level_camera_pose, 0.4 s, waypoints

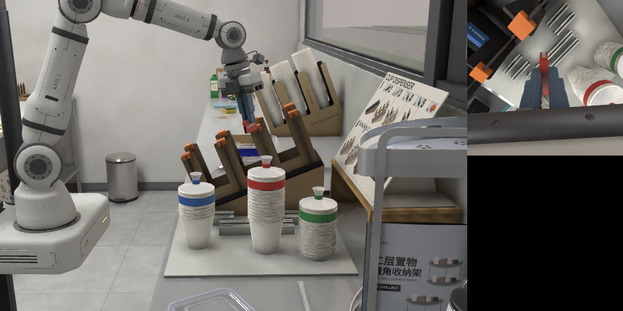R 37 270 1357, 21 98 0, 75 -16 -64, 8. Camera 573, 0 26 96, 100 1 0
R509567589521598500575484436008

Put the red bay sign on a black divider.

R505563608528596500588475460000
